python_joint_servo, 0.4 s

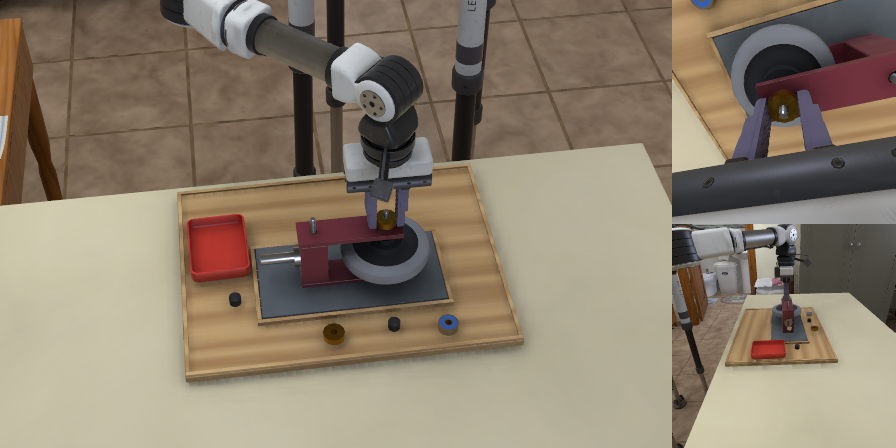R joints 40 100 -85 103 -79 92 46, 721 111 129, 0 0 -100, 32 -95 0, 27. Torso joints 603. Base. Camera 1763 281 1227, -67 -15 -73, -21 98 -1
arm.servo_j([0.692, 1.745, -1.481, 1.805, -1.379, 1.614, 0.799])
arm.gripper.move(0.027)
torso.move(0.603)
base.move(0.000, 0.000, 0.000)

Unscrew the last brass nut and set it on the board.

arm.servo_j([0.682, 1.703, -1.448, 1.805, -1.418, 1.661, -0.153])
arm.gripper.move(0.000)
